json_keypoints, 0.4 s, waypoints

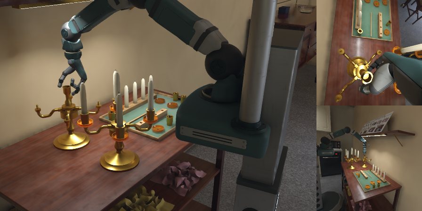R 702 -41 1008, 47 38 -80, -62 -50 -60, 30, tips 15 16 124, 15 78 125, 7 43 74. Base. Camera -178 981 1503, 38 -83 -40, -90 -43 2
{"arm": {"points": [645.7, -85.8, 1103.4, 717.7, -28.0, 1022.8, 686.8, -53.1, 992.6], "thumb": [15.4, 15.6, 124.5], "index": [14.9, 77.8, 125.3], "middle": [6.5, 43.3, 74.2]}, "base": [0.0, 0.0, 0.000]}

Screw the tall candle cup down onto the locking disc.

{"arm": {"points": [690.2, -112.6, 1103.4, 707.8, -22.1, 1022.6, 699.9, -61.7, 992.3], "thumb": [15.6, 15.8, 124.5], "index": [15.0, 77.3, 125.4], "middle": [6.5, 44.1, 73.5]}, "base": [0.1, 0.0, 0.001]}
